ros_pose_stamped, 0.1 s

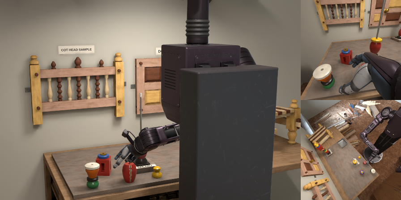R 449 101 121, 31 61 -73, 89 -46 0, 63, tips 12 2 105, 20 77 106, 5 77 105, -8 34 56, -18 33 50. Base. Camera -898 576 631, 89 -41 -19, -42 -91 0
pose: {position: {x: 0.4489, y: 0.1008, z: 0.1210}, orientation: {x: -0.793, y: -0.484, z: -0.315, w: 0.195}}
gripper: {position: 0.0626}
thumb: {thumb_x: 0.0124, thumb_y: 0.0016, thumb_z: 0.1049}
index: {index_x: 0.0202, index_y: 0.0768, index_z: 0.1055}
middle: {middle_x: 0.0050, middle_y: 0.0768, middle_z: 0.1054}
ring: {ring_x: -0.0084, ring_y: 0.0338, ring_z: 0.0558}
little: {little_x: -0.0183, little_y: 0.0327, little_z: 0.0504}
base: {forward: 0.0000, left: 0.0000, turn_left: 0.000}

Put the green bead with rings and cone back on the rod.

pose: {position: {x: 0.4456, y: 0.1124, z: 0.1168}, orientation: {x: -0.791, y: -0.480, z: -0.326, w: 0.196}}
gripper: {position: 0.0629}
thumb: {thumb_x: 0.0125, thumb_y: 0.0021, thumb_z: 0.1047}
index: {index_x: 0.0198, index_y: 0.0761, index_z: 0.1060}
middle: {middle_x: 0.0050, middle_y: 0.0770, middle_z: 0.1054}
ring: {ring_x: -0.0084, ring_y: 0.0341, ring_z: 0.0556}
little: {little_x: -0.0181, little_y: 0.0330, little_z: 0.0503}
